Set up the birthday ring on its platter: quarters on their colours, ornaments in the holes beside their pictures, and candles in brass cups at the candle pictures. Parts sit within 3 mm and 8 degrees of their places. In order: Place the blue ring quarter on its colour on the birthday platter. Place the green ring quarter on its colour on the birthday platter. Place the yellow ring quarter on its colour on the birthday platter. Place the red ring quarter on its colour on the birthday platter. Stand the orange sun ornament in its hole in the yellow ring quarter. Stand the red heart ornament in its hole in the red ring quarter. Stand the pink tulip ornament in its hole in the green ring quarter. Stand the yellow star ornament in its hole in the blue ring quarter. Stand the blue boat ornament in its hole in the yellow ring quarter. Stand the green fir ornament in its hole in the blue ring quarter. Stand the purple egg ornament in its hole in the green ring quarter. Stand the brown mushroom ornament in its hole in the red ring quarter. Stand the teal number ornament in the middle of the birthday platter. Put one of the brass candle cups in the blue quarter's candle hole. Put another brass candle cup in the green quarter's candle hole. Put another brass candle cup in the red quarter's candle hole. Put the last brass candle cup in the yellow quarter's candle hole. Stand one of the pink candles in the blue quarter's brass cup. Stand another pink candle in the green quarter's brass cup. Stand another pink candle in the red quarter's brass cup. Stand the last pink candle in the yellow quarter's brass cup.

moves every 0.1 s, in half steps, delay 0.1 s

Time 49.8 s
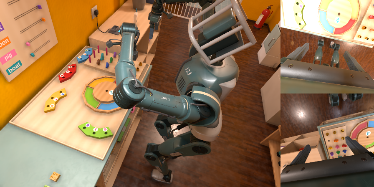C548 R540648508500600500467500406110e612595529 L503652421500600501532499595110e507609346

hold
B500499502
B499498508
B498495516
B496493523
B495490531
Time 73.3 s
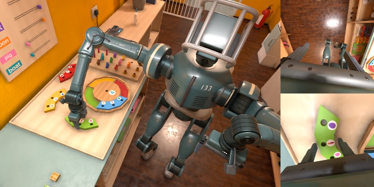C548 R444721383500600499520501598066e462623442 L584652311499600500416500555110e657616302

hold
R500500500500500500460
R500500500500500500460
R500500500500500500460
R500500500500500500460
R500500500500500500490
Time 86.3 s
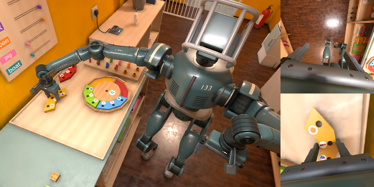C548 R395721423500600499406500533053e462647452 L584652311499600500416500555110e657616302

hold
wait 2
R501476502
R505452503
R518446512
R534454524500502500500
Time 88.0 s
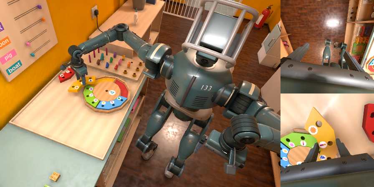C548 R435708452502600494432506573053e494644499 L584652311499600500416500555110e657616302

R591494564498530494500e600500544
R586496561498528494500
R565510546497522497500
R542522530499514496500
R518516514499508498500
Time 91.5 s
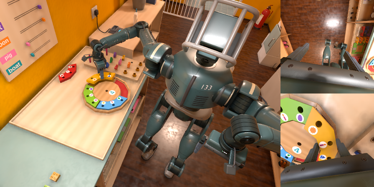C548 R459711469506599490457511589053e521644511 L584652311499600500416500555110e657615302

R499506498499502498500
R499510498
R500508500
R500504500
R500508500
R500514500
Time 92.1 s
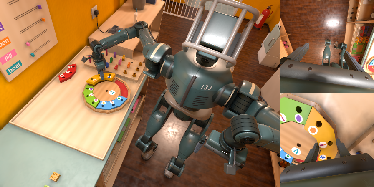C548 R459713469507599490457512590053e520644510 L584652311499600500416500555110e657615302

R501512498
R502508493
R502506493
R501504498
R500504500
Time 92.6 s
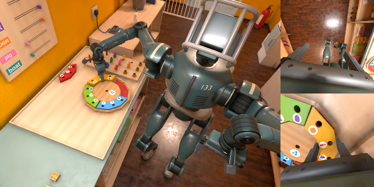C548 R460716468507599490457512590053e519645510 L584652311499600500416500555110e657615302

R500504500
R499502502
R497502505
R497502505
R499504502
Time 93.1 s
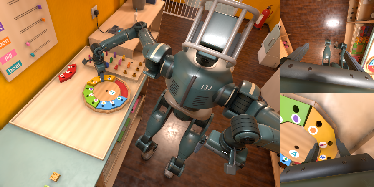C548 R460717469507599490457512590053e519645510 L584652311499600500416500555110e657615302

R499508502
R498508501
R499504502
hold
hold
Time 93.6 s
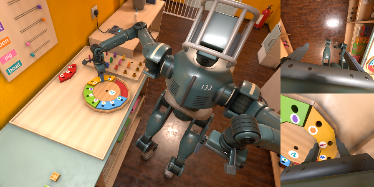C548 R460718469507599490457512590053e519645510 L584652311499600500416500555110e657615302

R499504502502500499510
R499504502502500499509
hold
hold
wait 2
R494476502
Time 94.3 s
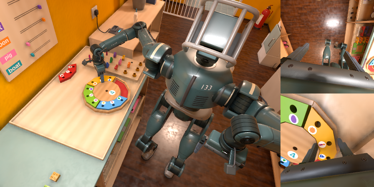C548 R459718469507599491457512590062e518645510 L584652311499600500416500555110e657615302

R485454504500498500504e496496499
R459462510501484502500e480502495
R432482517499470504500e450504485
R411494523499462504500e433502477
R401498526502458506500e430506472
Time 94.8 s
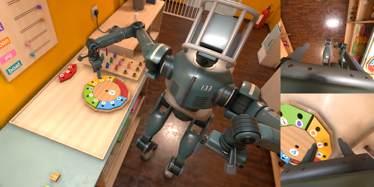C548 R451711471507599491447511584066e514644509 L584652311499600500416500555110e657616302

R399496526504458507500e426500467
R400498528504458505500e429500462
R397500527504458505500e427504454
R397498527504458507500
R398498529506460507500
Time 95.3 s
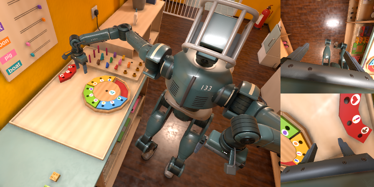C548 R424710478505600495419507558066e494645499 L584652311499600500416500555110e657616302

R404502527506462507500
R428514518504470505500
R458522512503482503500
R479516508
R493506504501498502500
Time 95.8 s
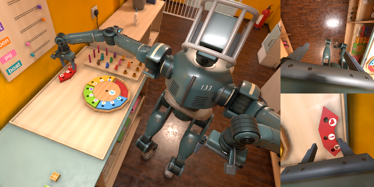C548 R403712484501600498405502532066e476644483 L584652311499600500416500555110e657615302

hold
hold
R501516496
R502528493502502501500
R503530495
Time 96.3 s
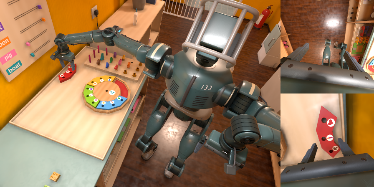C548 R402714484500600498405501531066e475644482 L584652311499600500416500555110e657615302

R501526498500502500500
R499524498
R500520500
R500512500
hold
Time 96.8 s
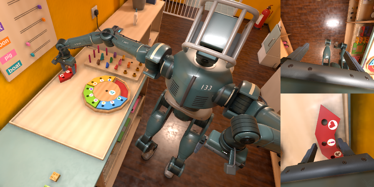C548 R403721483500600499405500532066e474644480 L584652311499600500416500555110e657615302

hold
hold
R500500500500500500460
R500500500500500500460
R500500500500500500460
R500500500500500500460
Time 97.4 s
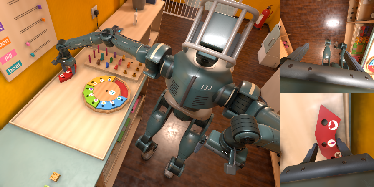C548 R403722483500600499405500532055e474644479 L584652311499600500416500555110e657615302

R500500500500500500490
R500500500500500500490
R500500500500500500490
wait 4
R500480500
R501458498
R507436496e523504529
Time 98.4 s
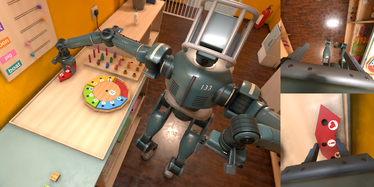C548 R403719483500600499405500532053e474644480 L584652311499600500416500555110e657615302

R513422496
R515414496
R517416493
R515432494
R511452495
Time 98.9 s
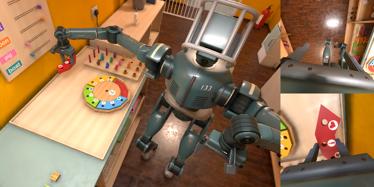C548 R406698482500600499405500532053e481644488 L584652311499600500416500555110e657616302

R506476498
hold
hold
R499500498
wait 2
B496500500
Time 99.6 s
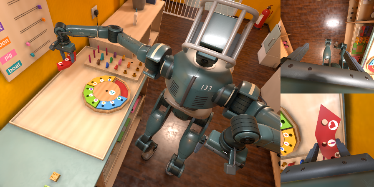C548 R407694481500600499405501532053e482643489 L584652311499600500416500555110e657616302

B487499500
B473499501
B460498501
B449498501
B442498501
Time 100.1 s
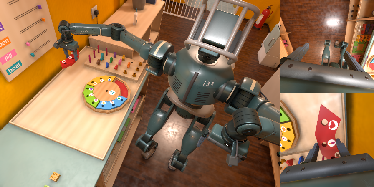C548 R412694490501600500405501531053e487643497 L589652319500600500416500555110e662616311

B439498501
B440497501
B444498501
B451498501
B461498501
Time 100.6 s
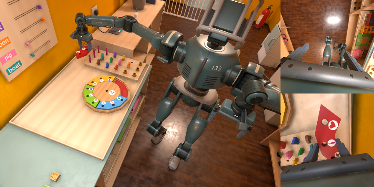C548 R429694517500600499405501531053e503643524 L606652347499600500416500554110e679616339

B474499500
B489500500
hold
hold
hold
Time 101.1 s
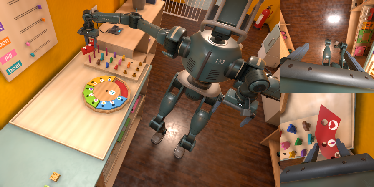C548 R435694527500600499405500531053e509643535 L613652357499600500416500554110e685616349

hold
hold
hold
R509484489
R523472477500498500500
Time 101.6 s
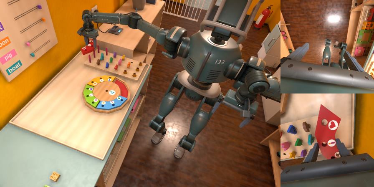C548 R435694526500600499405501531053e509643534 L612652357499600500416500554110e685616349

R540482458499488502500
R553502439499478502500
R565514428499474502500e538512531
R571516422497474503500
R575516419497474503500
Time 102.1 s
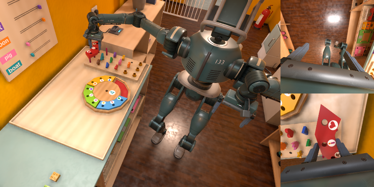C548 R446692514498600499402498518053e517644541 L612652357499600500416500554110e685616349

R575514419498474501500
R573516419498474501500e515506510
R573516419499476502500e507510504
R572516417499476504500e502506501
R574514417499474502500e492500494
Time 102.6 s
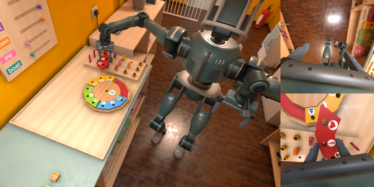C548 R466696492495600498400495494053e522646545 L612652357499600500416500554110e685616349

R573514419499474502500e488496493
R573516419499474502500e477494484
R573516419499476502500e468496476
R571516422499476502500e462498469
R565520428499476504500
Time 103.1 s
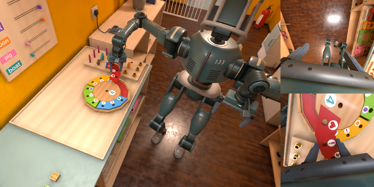C548 R486700470493600496405492471053e517645542 L612652357499600500416500554110e685616349

R557526438501476504500
R540542458
R523554477
R510536491498498499500
R503512497
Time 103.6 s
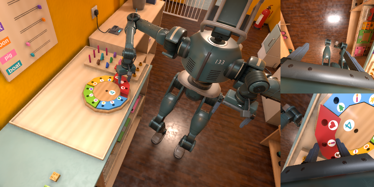C548 R499710456490599496410490457053e507643533 L612652357499600500416500554110e685616349

hold
hold
R498498501
hold
R498502501501502502500
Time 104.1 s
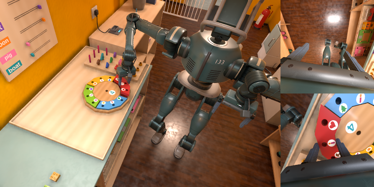C548 R499711456491599495411490456053e507643532 L612652357499600500416500554110e685616349

R495506504503502503500
R495508505
R497504503501500502500
R501504502
R502512501
